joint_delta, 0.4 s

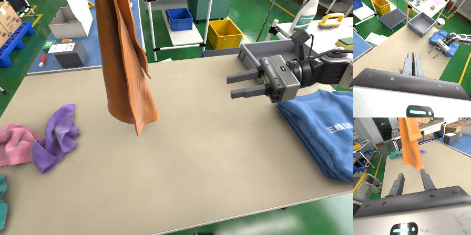R joints 79 66 -96 101 -16 53 -97, 421 -142 243, 0 96 -27, 100 0 0, 43. L joints 127 55 -91 113 -71 58 16, 447 97 488, 52 -59 -62, -75 -66 0, 4. Torso joints 453. Base. Head 0 53. Camera 114 0 518, 60 0 -80, 0 -100 0

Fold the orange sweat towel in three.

L500500500500502500498496 B500500500
